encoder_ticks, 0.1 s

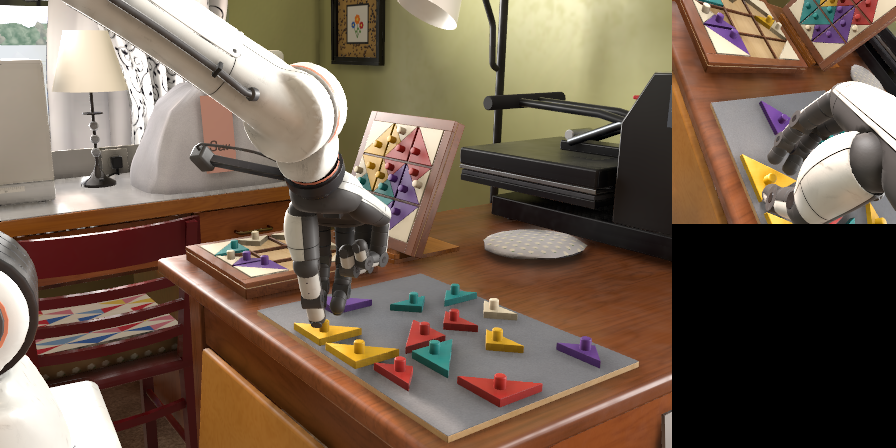R joints 4 -15 139 37 46 -96, 451 94 55, 2 2 -100, 70 71 3, 22, tips 22 45 176, 34 89 178, 9 88 178, -14 57 94, -31 56 84. Torso joints 370. Camera 89 -664 371, 44 87 -24, 89 -45 0
2095,1880,3632,2468,2566,960,22,22,45,176,34,89,178,9,88,178,-14,57,94,-31,56,84,370

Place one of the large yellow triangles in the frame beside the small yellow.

2093,1892,3644,2498,2545,936,15,22,49,176,34,85,178,9,83,178,-14,57,93,-30,56,85,370
